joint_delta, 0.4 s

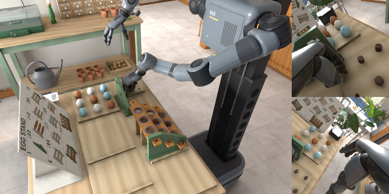R joints 6 138 -41 118 -29 13 154, 470 -415 288, 0 0 -100, 100 0 0, 96, tips 17 -13 122, 29 106 123, 6 107 125, -18 107 121. L joints 65 -3 -93 69 28 -63 102, 480 -259 50, -7 -14 -99, -99 14 5, 3, tips 17 -33 124, 25 -61 125, 6 -44 75, -13 -40 67. Torso joints 740. Base. Camera 840 681 812, -34 -69 -63, -89 45 -2

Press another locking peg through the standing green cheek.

R500500500500500500500500 L513507499515511494505497t502485495i499514495m500500495r500500495
